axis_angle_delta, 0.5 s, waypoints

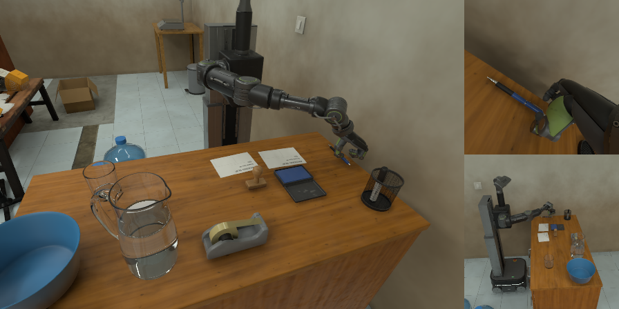R 549 232 18, 5 -6 -100, 25 97 -4, 18, tips 19 27 97, 20 74 98, 7 50 71, -12 46 63, -26 44 58. Camera 1099 -421 531, -77 29 -57, 33 94 4

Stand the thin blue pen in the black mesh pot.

position: 0.2 0.1 -0.5; rotation: 0.05 0.04 -1.00 0.6; gripper: 1.7; thumb: 0.0 0.1 0.1; index: 0.0 -0.2 0.0; middle: 0.0 0.1 0.0; ring: 0.0 0.0 0.0; little: 0.0 0.0 0.0
